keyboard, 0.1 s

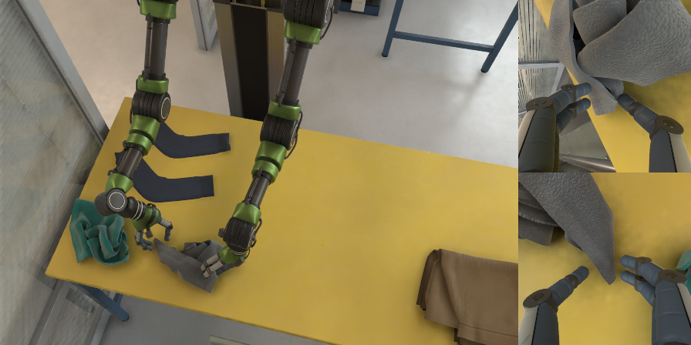R -378 1506 565, 14 94 -31, -91 0 -41, 42, tips 0 -30 146, 12 29 146, -12 29 147. L -193 1495 454, -63 71 -31, 63 70 32, 35, tips 0 27 145, 12 -26 146, -12 -26 147. Base. Camera 2328, -3 88 47, 100 3 0

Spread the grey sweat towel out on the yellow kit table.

R> x1
